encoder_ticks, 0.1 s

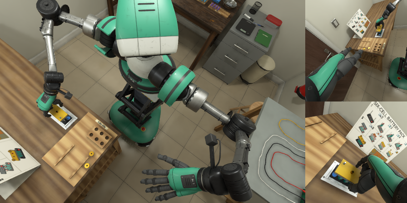R joints 119 70 -122 127 -125 58 -115, 472 -230 941, -1 -1 -100, 100 4 -1, 38, tips 15 10 124, 15 83 125, 7 43 72, -10 41 63, -21 40 57. L joints 52 96 -7 102 125 -98 -12, 342 387 1222, -17 -9 -98, -79 61 8, 49, tips 69 -87 87, 34 -146 93, 6 -157 98, -23 -147 95, -49 -123 82. Torso joints 261. Base. Camera 439 268 1798, -39 -15 -91, -62 77 14
3399,2848,655,3489,628,2705,745,38,15,10,124,15,83,125,7,43,72,-10,41,63,-21,40,57,2638,3140,1963,3204,3465,928,1907,49,69,-87,87,34,-146,93,6,-157,98,-23,-147,95,-49,-123,82,261,0,0,2048

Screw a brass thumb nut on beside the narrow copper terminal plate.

3416,2854,669,3493,658,2723,725,38,15,9,124,15,83,125,7,43,73,-10,41,64,-21,39,58,2639,3141,1960,3204,3466,929,1906,49,69,-88,87,34,-146,93,5,-157,98,-23,-148,93,-48,-124,83,261,0,0,2048
